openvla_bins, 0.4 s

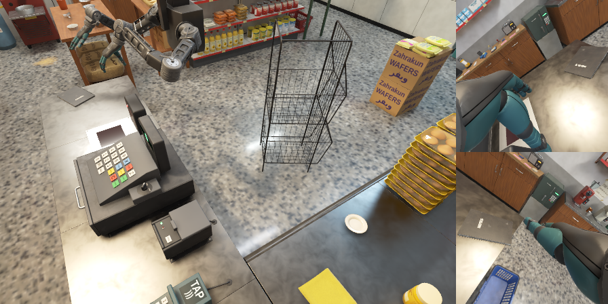R -939 -699 1767, 0 69 72, -86 37 -35, 35, tips 66 97 78, 27 142 100, 4 151 104, -17 141 101. L -646 -487 1493, 0 69 72, 86 -37 35, 96, tips 15 12 123, 21 -106 124, 4 -106 125, -12 -107 122. Base. Camera 1861, 0 -69 -72

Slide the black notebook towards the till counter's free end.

127 136 128 127 127 129 76 124 130 128 128 128 127 128 129 126 128 129 127 128 128 128 128 128 128 255 128 128 128 128 128 128 128 128 128 128 128 128 128 128 128
